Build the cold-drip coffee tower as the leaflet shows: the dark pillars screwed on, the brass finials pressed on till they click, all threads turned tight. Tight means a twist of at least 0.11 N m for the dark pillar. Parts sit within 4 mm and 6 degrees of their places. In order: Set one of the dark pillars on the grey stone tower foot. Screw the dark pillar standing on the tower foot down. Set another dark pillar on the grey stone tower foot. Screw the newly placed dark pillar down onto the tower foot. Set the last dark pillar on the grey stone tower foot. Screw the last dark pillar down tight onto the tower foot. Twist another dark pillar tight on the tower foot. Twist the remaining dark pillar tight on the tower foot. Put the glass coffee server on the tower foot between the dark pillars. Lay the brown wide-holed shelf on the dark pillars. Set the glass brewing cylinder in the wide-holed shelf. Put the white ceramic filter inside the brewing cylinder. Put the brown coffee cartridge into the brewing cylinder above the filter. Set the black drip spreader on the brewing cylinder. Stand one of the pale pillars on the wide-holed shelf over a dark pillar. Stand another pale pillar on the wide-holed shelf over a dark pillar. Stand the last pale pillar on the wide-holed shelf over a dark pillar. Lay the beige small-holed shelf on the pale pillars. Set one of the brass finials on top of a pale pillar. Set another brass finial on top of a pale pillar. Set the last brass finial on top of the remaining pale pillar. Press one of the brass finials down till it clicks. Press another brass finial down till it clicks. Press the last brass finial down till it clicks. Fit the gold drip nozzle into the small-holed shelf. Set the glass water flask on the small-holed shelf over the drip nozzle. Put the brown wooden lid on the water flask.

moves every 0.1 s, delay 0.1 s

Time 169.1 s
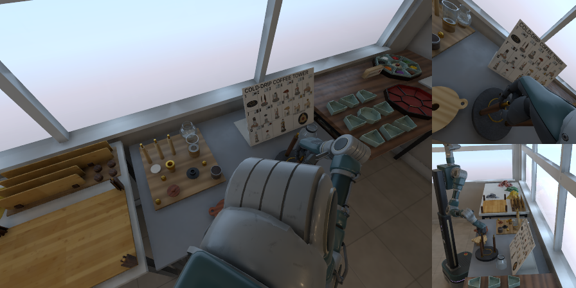C553 R585657353502600501469500595006t509531625i521557625m507545570r490542562l478540556e556628260 E439553

Ri498486495
hold
Rt504499499i498502500
Rt502496499i499505500
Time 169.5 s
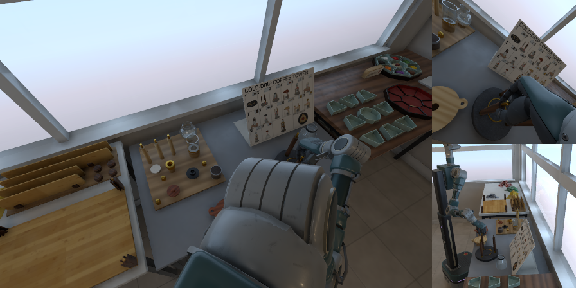C553 R585657353502600501469500595008t516529625i516559626m507545570r490542562l478540556e555628260 E439553

Rt500496500
Rt495498500i504503500
Rt489501500i509499500
Rt486505500i513495500
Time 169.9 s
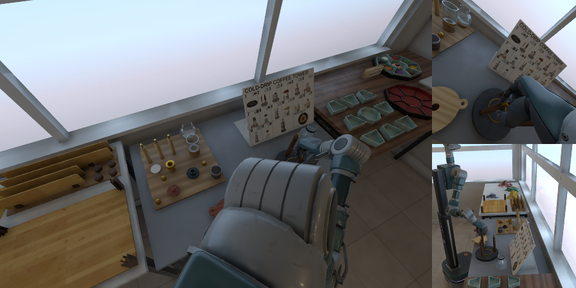C553 R584657353502600501469500595014t514525624i518563626m507545570r490542562l478540556e556628260 E439553

Rt489507500i510493500
Rt497509500i503492499
Rt506513499i496488497
Rt512515498i493485495
